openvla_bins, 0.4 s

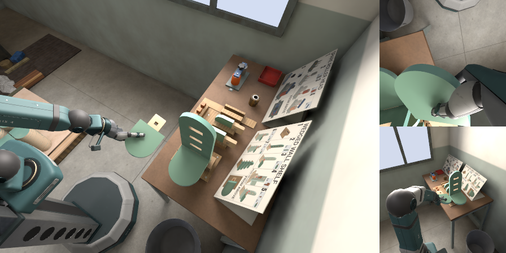R -199 40 767, 96 7 28, -29 24 93, 12, tips 13 35 126, 21 61 128, 2 63 128. Base. Camera 900, -2 -49 -87

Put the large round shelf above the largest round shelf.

147 160 121 118 153 112 1 128 128 128 128 128 128 128 128 128 128 128 128
